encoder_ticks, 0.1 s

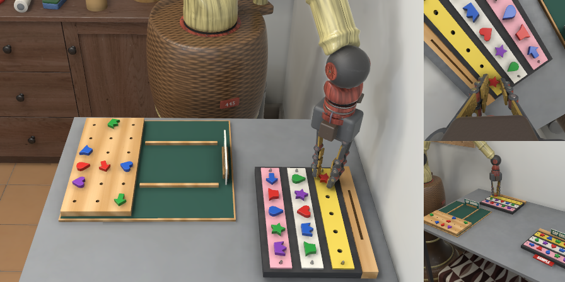R joints -4 27 31 78 0 44 61, 661 44 50, -1 -1 -100, -84 -54 1, 28. Torso joints 268. Base. Camera 1393 -511 871, -72 28 -64, 35 94 1
2002,2353,2404,2936,2044,2549,2746,28,268,0,0,2048

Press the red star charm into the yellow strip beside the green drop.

2002,2361,2409,2935,2046,2539,2744,19,268,0,0,2048
